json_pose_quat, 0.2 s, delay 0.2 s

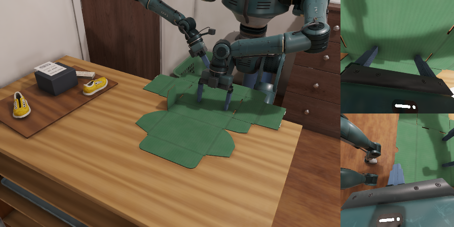R 287 -81 49, 11 63 -77, 91 25 33, 0. L 485 15 16, 17 0 -98, 2 100 0, 101. Base. Camera 1384 319 653, -71 -38 -59, -48 88 1
{"right": {"position": [0.287, -0.081, 0.049], "rotation": [0.140, -0.528, -0.779, -0.307], "gripper": 0.000}, "left": {"position": [0.485, 0.015, 0.016], "rotation": [0.087, 0.011, 0.996, -0.001], "gripper": 0.101}, "base": [0.000, 0.000, 0.000]}

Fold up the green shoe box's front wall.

{"right": {"position": [0.276, -0.059, -0.014], "rotation": [0.140, -0.528, -0.779, -0.306]}, "left": {"position": [0.485, 0.016, 0.006], "rotation": [0.086, 0.011, 0.996, -0.004]}}
